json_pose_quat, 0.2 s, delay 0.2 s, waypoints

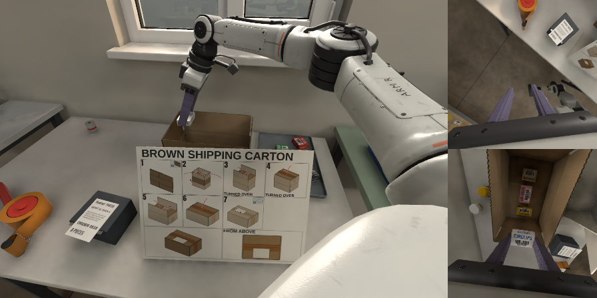R 660 -304 235, 25 24 -94, -69 73 0, 57. L 389 279 336, 0 0 -100, 2 -100 0, 49. Base. Head -38 40. Camera 137 -52 579, 60 -47 -65, -61 -79 0
{"right": {"position": [0.660, -0.304, 0.235], "rotation": [0.162, -0.363, 0.915, 0.066], "gripper": 0.057}, "left": {"position": [0.389, 0.279, 0.336], "rotation": [0.000, 1.000, 0.009, 0.001], "gripper": 0.049}, "base": [0.000, 0.000, 0.000], "head": [-0.659, 0.702]}

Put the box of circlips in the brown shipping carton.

{"right": {"position": [0.661, -0.305, 0.193], "rotation": [0.160, -0.361, 0.917, 0.065], "gripper": 0.048}, "left": {"position": [0.389, 0.280, 0.336], "rotation": [0.002, 1.000, 0.009, 0.004]}, "base": [0.000, 0.000, -0.001]}
